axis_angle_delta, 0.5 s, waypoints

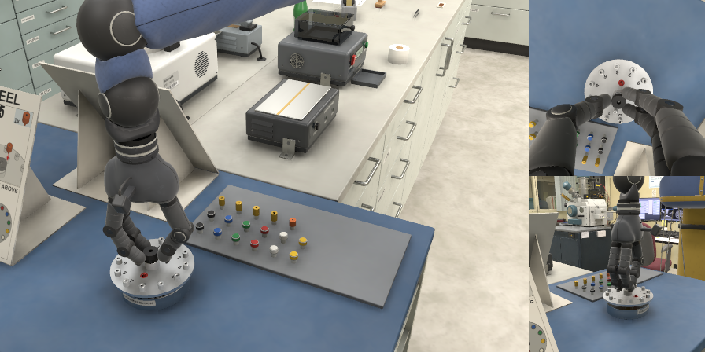R 874 91 83, 0 0 -100, 100 9 0, 17, tips 0 -21 176, 15 17 178, -15 21 178. Base. Camera 490 667 659, 27 -79 -55, -95 -32 0

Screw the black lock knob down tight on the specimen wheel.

position: 0.0 -0.1 -0.1; rotation: -0.01 0.00 1.00 33.0; gripper: 1.7; thumb: 0.0 0.0 0.0; index: 0.0 0.1 -0.1; middle: 0.0 0.0 0.0
